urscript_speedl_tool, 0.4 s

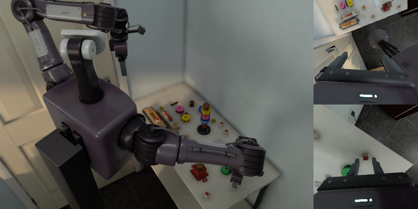R 319 1176 678, 0 100 0, -42 0 -91, 38. L -170 642 928, 0 100 0, 9 0 -100, 110. Base. Camera 1227, -4 69 73, 100 5 0

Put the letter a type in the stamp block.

speedl(in_tool([0.003, -0.001, 0.008, 0.00, 0.00, -0.02]), a=5) # right
rq_move(167) # right
speedl(in_tool([0.000, 0.001, 0.000, 0.00, 0.00, 0.00]), a=5) # left
rq_move(0) # left
set_base([0.000, 0.000, 0.000])
